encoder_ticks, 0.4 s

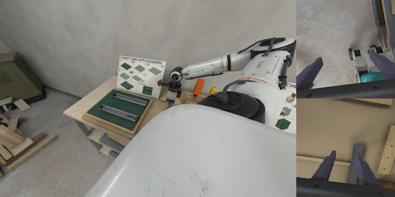R joints 60 112 -87 116 -90 63 -6, 234 -536 863, 0 0 -100, 17 -99 0, 53. L joints 120 58 -84 119 -59 109 -112, 330 239 1146, 0 0 -100, 0 -100 0, 128. Torso joints 382. Base. Head -58 41. Camera 115 -71 1359, 40 -64 -66, -85 -53 0
2734,3324,1062,3365,1019,2769,1984,53,3412,2705,1097,3404,1374,3284,769,128,382,0,0,2048,1389,2517

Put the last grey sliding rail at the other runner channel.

2750,3378,1019,3306,1060,2748,1857,53,3412,2705,1097,3404,1373,3284,770,128,382,0,0,2048,1390,2517
